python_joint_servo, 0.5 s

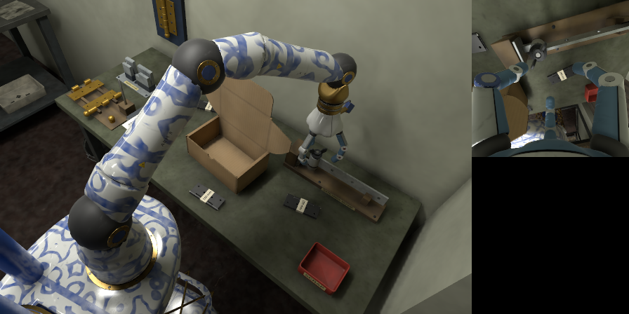R joints 15 45 -31 71 16 71 104, 512 -321 137, -10 -7 -99, -84 -53 12, 80, tips 0 -48 147, 41 24 146, -41 24 146. Torso joints 511. Base. Camera -105 -333 810, 58 24 -78, 42 -91 4
arm.servo_j([0.258, 0.793, -0.548, 1.234, 0.282, 1.241, 1.811])
arm.gripper.move(0.080)
arm.move_thumb(0.000, -0.048, 0.147)
arm.move_index(0.041, 0.024, 0.146)
arm.move_middle(-0.041, 0.024, 0.146)
torso.move(0.511)
base.move(0.000, 0.000, 0.000)

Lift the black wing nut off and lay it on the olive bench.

arm.servo_j([0.321, 0.846, -0.492, 1.105, 0.372, 1.268, 1.803])
arm.move_thumb(0.000, -0.047, 0.147)
